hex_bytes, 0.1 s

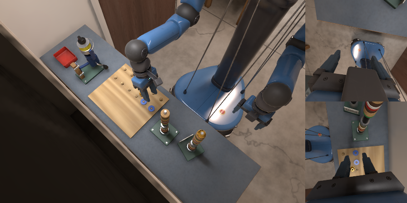R -43 732 344, 15 95 -28, -62 -13 -77, 38. L 349 767 248, 0 100 0, -72 0 70, 94. Base. Camera 892, -4 92 39, 100 5 0

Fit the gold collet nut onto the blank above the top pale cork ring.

78E7C384F8447AD733988800800800800800800000800800800
